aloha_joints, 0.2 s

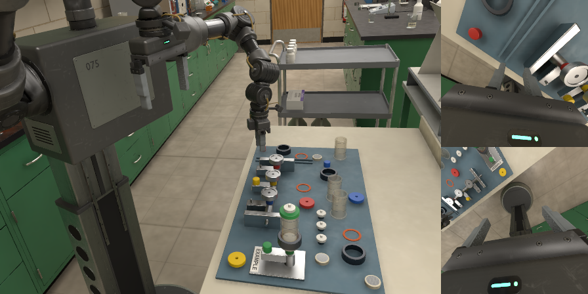R joints 135 9 -86 124 -69 42 -144, 314 -33 496, 0 0 -100, 0 -100 0, 110. L joints 78 91 -120 124 -53 -21 -20, 230 514 90, 0 0 -100, 71 -71 0, 38. Torso joints 846. Camera 826 -561 738, -52 72 -46, 83 55 -9
[1.362, 1.591, -2.100, 2.157, -0.922, -0.375, -0.347, 0.35, 2.362, 0.149, -1.494, 2.167, -1.206, 0.737, -2.521, 1.00, 0.846]

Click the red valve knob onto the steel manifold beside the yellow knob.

[1.320, 1.675, -2.110, 2.035, -0.830, -0.300, -0.549, 0.35, 2.362, 0.150, -1.495, 2.167, -1.207, 0.736, -2.522, 1.00, 0.846]
